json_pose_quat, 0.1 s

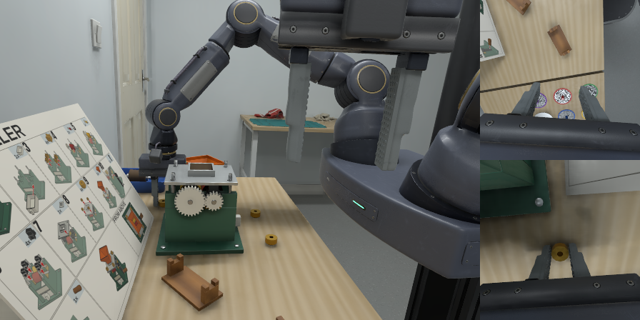R 555 -211 15, 0 0 -100, 100 -1 0, 27. L 374 331 293, 0 0 -100, -96 27 0, 60. Base. Camera 490 553 345, -16 -95 -27, -99 15 6
{"right": {"position": [0.555, -0.211, 0.015], "rotation": [0.001, 0.710, 0.704, 0.000], "gripper": 0.027}, "left": {"position": [0.374, 0.331, 0.293], "rotation": [0.001, 0.604, -0.797, -0.001], "gripper": 0.060}, "base": [0.000, 0.000, 0.000]}

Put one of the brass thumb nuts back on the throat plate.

{"right": {"position": [0.555, -0.211, 0.016], "gripper": 0.012}, "left": {"position": [0.374, 0.331, 0.292]}}
